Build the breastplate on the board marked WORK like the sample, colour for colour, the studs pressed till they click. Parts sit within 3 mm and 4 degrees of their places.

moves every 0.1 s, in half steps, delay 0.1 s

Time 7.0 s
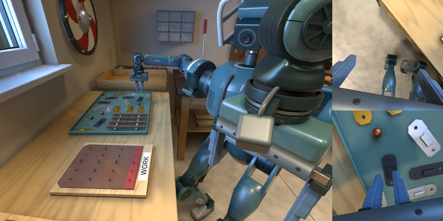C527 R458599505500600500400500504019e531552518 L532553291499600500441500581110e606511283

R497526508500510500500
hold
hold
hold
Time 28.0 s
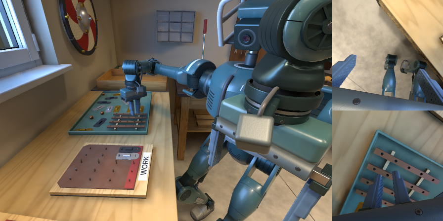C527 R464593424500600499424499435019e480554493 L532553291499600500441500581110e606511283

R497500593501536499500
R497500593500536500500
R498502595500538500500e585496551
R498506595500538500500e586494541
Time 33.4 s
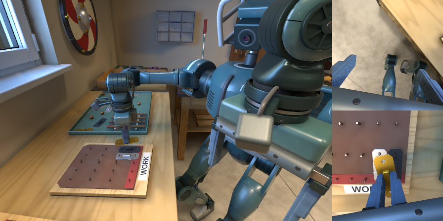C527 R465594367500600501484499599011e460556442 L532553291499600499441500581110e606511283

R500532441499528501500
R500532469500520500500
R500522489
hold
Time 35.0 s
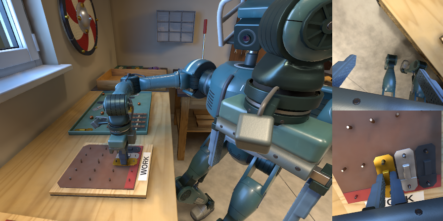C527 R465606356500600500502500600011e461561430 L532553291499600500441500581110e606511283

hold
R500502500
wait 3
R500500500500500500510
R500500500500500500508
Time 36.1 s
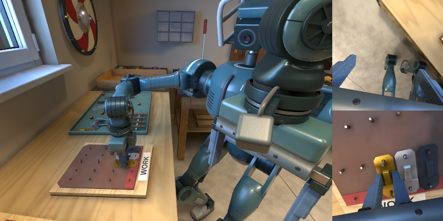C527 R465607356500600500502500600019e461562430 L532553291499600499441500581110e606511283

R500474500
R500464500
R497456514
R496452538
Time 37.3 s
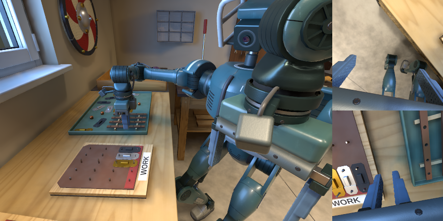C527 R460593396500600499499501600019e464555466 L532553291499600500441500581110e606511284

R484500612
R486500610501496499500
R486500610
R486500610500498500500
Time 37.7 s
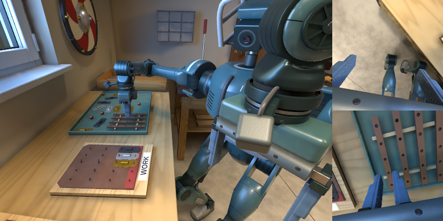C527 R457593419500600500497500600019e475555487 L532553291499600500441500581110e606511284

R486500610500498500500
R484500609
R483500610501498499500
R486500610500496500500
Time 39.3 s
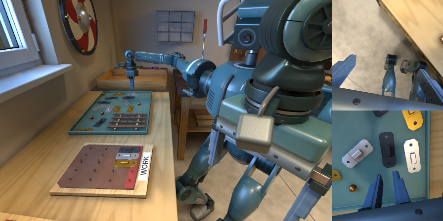C527 R445594514500600500490500600019e519549516 L532553291499600500441500581110e606511283

R489542568501496501500
R493544538
R496532516
R499516504
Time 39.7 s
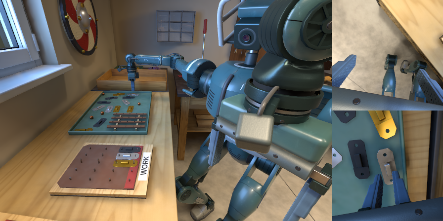C527 R443604526500600500488500599019e517550516 L532553291499600499441500581110e606511283

hold
hold
hold
R499508499
R499516499
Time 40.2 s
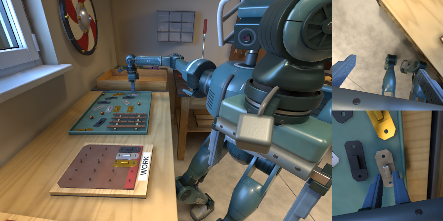C527 R443604526500600500488500599019e517550516 L532553291499600500441500581110e606511283

R499524499
R500526500
R500520500
R500512500
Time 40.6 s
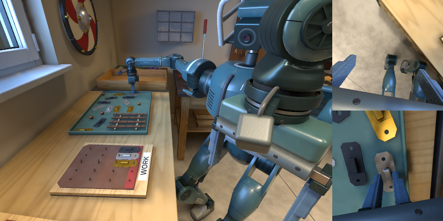C527 R443609526500600500488500599019e517551516 L532553291499600500441500581110e606511283

R500506500
R500504500
hold
hold
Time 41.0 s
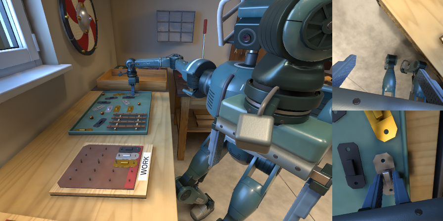C527 R443610526500600500488500599019e517551516 L532553291499600499441500581110e606511283

R500500500500500500481
hold
hold
hold
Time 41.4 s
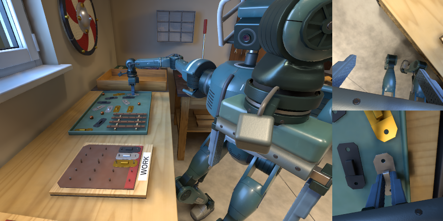C527 R443610526500600500488500599011e517551516 L532553291499600499441500581110e606511283

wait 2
R500490500
R500480500
R500468500
R500460497500498500500
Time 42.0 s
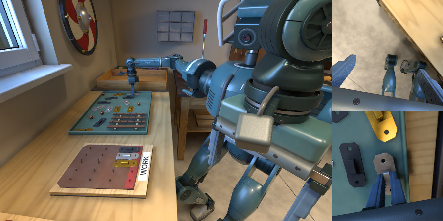C527 R443608526500600500488500599011e517550516 L532553291499600499441500581110e606511283

R501452490500488500500e500498500
R504448476500476500500e501502501
R506452452500468500500
R509462432500464500500
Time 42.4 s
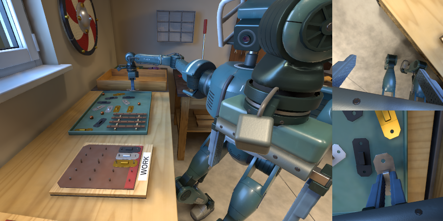C527 R443599524500600500480500598011e518550516 L532553291499600500441500581110e606511284

R510478422500462497500
R510486417499460499500
R510492414499460499500
R511496415499462499500e493506499
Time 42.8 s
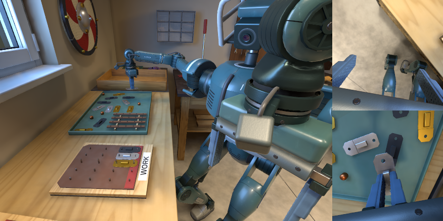C527 R445593508500600500454500589011e519549516 L532553291499600499441500581110e606511283

R511498415499462499500e489506497
R511500415499462499500e486508497
R510500417500462500500
R510500417499462501500
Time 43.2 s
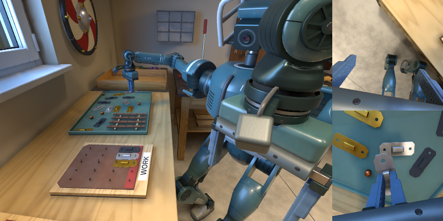C527 R447592490500600501431500572011e516550516 L532553291499600500441500581110e606511283

R510500417497462500500
R511500415499460499500
R511500415500460500500
R510500417500462500500
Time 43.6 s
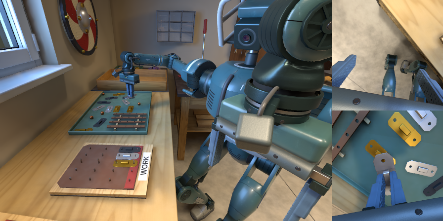C527 R449592472500600500413500550011e510550514 L532553291499600499441500581110e606511283

R510500417499462499500
R510502417499462499500
R511500415500462500500
R511500415500462500500
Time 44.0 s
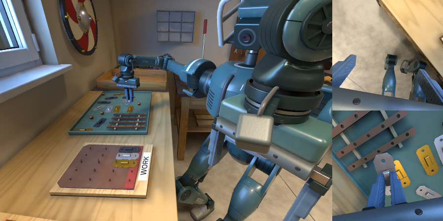C527 R452592455500600500403500523011e501551509 L532553291499600499441500581110e606511283

R510500417499462499500
R510500417499462499500
R510500417499462501500
R510500417499462501500
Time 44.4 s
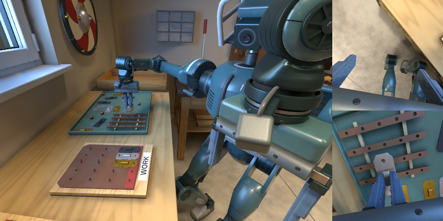C527 R454592437501600501400501495011e488553501 L532553291499600499441500581110e606511283

R510500417500462500500
R510500417500460500500e443504438
R510500417499460499500e448500433
R510500417499462499500e452498432
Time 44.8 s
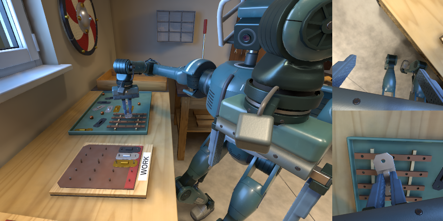C527 R456592419500600501406500467011e476555489 L532553291499600499441500581110e606511283

R510500417500462500500e456504428
R510500417499462501500
R511500415497462500500
R511500415497462500500
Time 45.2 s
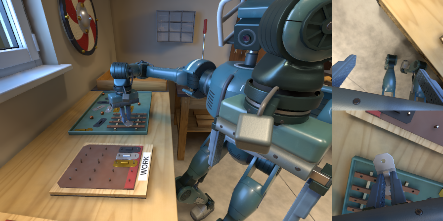C527 R458592401500600501419500442011e466555473 L532553291499600499441500581110e606511283

R510500417500462500500
R510500417500462500500
R510500417500462500500
R510502417499460501500
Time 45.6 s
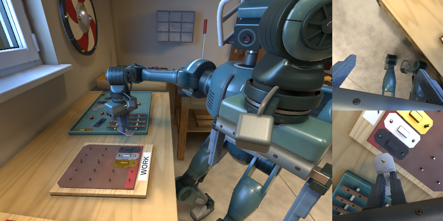C527 R461592383500600501438501422011e461556455 L532553291499600499441500581110e606511283

R510502417499460501500
R510504417497462500500
R509510415497462500500
R509516418500462500500
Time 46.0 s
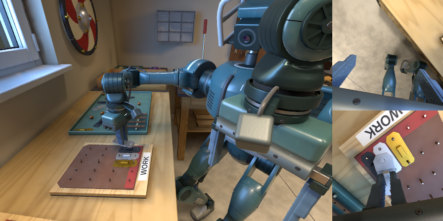C527 R463593363500600500466500406011e460556434 L532553291499600499441500581110e606511283

R510526425500464500500
R509534438499466501500
R504538462497474500500
R501534482499482501500
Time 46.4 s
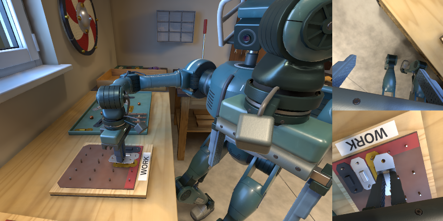C527 R465598349500600501489501401011e462557423 L532553291499600499441500581110e606511283

R500520494500490500500
hold
hold
hold
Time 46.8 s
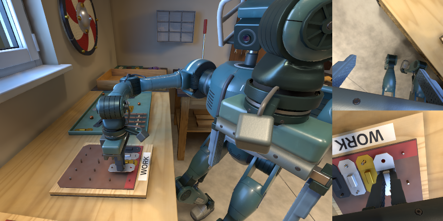C527 R465603347500600500498500400011e462559421 L532553291499600499441500581110e606511283

hold
R501502501
R503502500
R503502500
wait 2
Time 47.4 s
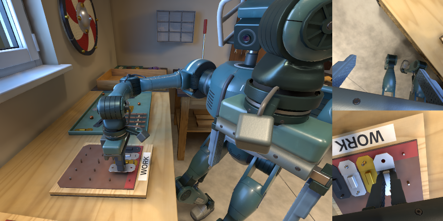C527 R465603347500600500498500400011e462559421 L532553291499600500441500581110e606511283

hold
R499502501
R499506501
R500510500
R500512500
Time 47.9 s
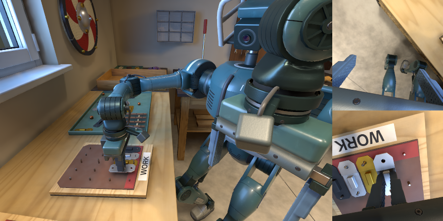C527 R465604347500600500498500400011e462560421 L532553291499600500441500581110e606511283

R500514500
R500514500499500499500
R500510500
R500506500
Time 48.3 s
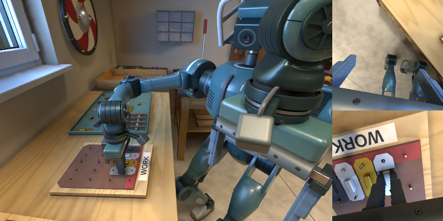C527 R465607347501600500498500400011e462561421 L532553291499600500441500581110e606511283

hold
hold
R500500500500500500510
R500500500500500500508
hold
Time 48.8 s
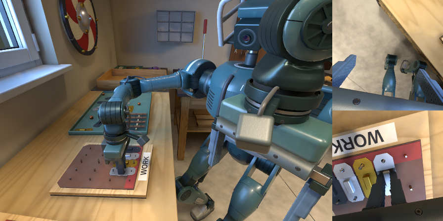C527 R465607347500600500498500400015e462561422 L532553291499600499441500581110e606511283

hold
R500498500
R500492500
R500482500
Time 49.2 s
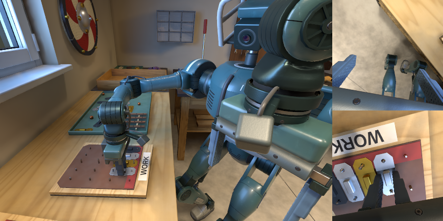C527 R465607347500600500498500400019e462561422 L532553291499600500441500581110e606511283

R501468499
R501460501500502500500
R497458514500512500500
R493460533500524500500
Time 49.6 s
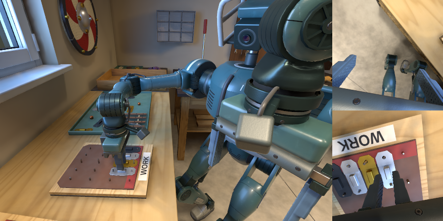C527 R465600348500600500496500400019e462559421 L532553291499600500441500581110e606511283

R491468551500532500500
R489480565501536501500
R487488572501538499500
R487492572501540499500
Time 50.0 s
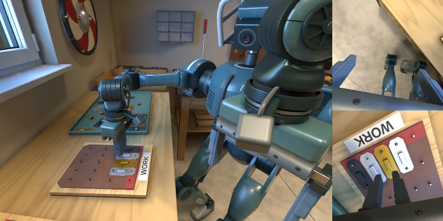C527 R463594359500600500473500404019e460556430 L532553291499600500441500581110e606511283

R486496574501540499500
R489498574500538500500
R487500575500538500500e506494576
R487500572503538500500
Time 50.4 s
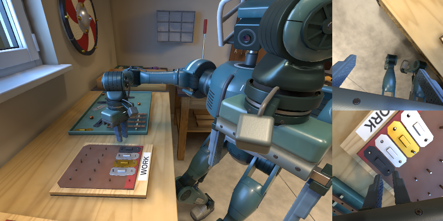C527 R460593375500600499446499416019e460557446 L532553291499600500441500581110e606511283

R487500572503538500500
R489500574500538500500
R486500574500538500500
R486500574501540499500
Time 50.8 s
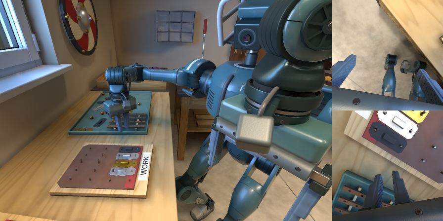C527 R458593390500600499425499434019e462556461 L532553291499600500441500581110e606511283

R487500572501540499500
R489500574500538500500
R489500574500538500500
R487500572501538499500
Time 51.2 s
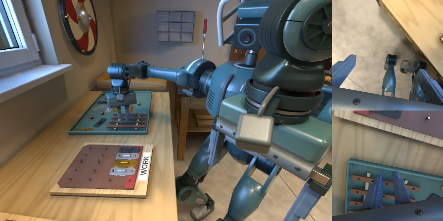C527 R455593406500600499409500458019e468556476 L532553291499600500441500581110e606511283

R487500572503538500500
R486500574501538501500
R486498574500538500500
R487498572500538500500
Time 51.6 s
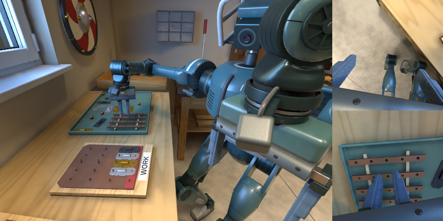C527 R452593423500600500401500489019e478554492 L532553291499600500441500581110e606511283

R487500572500538500500
R487502572500538500500
R487500575501540499500
R487500572503538500500
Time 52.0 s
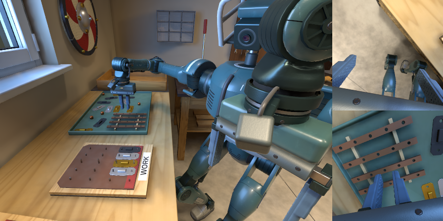C527 R449593439500600499401500517019e488553501 L532553291499600500441500581110e606511283

R486500574501538501500
R486500574500538500500
R487500572500538500500
R487500572500540500500e537500523
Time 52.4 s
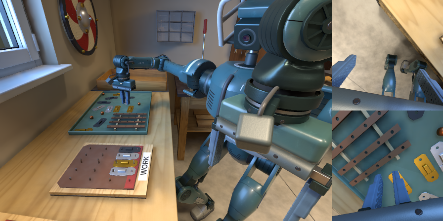C527 R447593453500600499409500541019e495551506 L532553291499600500441500581110e606511283

R487500575500540500500
R487500575500538500500
R486500574503538500500
R487500572503538500500
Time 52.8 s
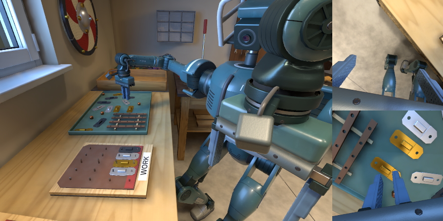C527 R444593468500600499424501565019e504551511 L532553291499600500441500581110e606511283

R487500572500538500500
R486500574500538500500
R486500574501538501500
R487502572501538501500e514504506
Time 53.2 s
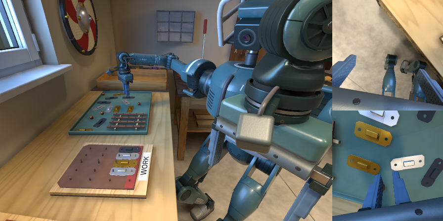C527 R441593486500600500448500585019e510549513 L532553291499600500441500581110e606511283

R487504572500538500500
R486508574500540500500
R487512572503538500500
R487520569503538500500
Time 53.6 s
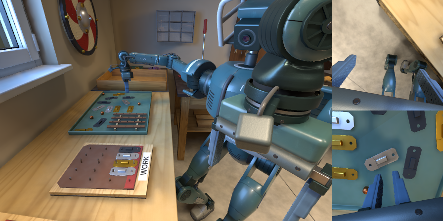C527 R438595499500600499471501596019e511550514 L532553291499600500441500581110e606511283

R490530561500536500500
R491538548500534500500
R496536530500526500500
R497530514501518501500
